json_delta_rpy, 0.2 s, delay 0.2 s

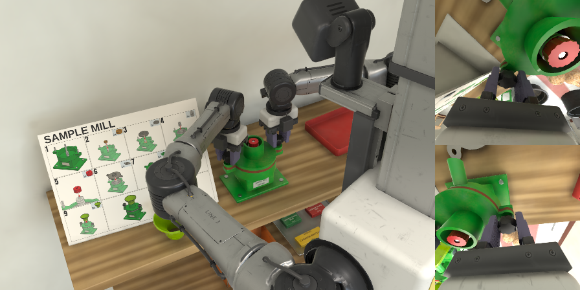R 504 -257 132, 0 0 -100, -27 -96 0, 31. L 554 -108 133, 0 0 -100, -97 -25 0, 31. Base. Camera -194 603 1026, 57 -52 -64, -70 -72 -5

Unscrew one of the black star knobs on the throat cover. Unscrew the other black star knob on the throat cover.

{"right": {"position": {"x": 0.3, "y": 0.1, "z": 0.1}, "rotation": {"roll": 0.0, "pitch": 0.0, "yaw": 21.8}, "grip": 0.00}, "left": {"position": {"x": 0.8, "y": 0.6, "z": 0.1}, "rotation": {"roll": 0.0, "pitch": 0.0, "yaw": 22.2}, "grip": 0.00}}
